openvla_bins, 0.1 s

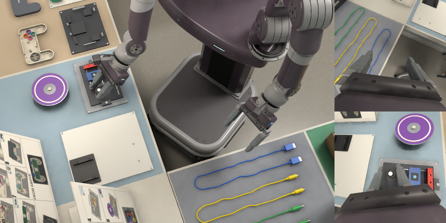R -227 -71 1631, -58 62 53, -55 -77 31, 34. L 218 73 1522, -54 68 49, -59 -72 36, 94. Base. Camera 1521, 4 -40 -92

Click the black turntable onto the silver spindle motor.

128 127 125 128 128 128 93 128 128 128 128 128 128 255 128 128 128
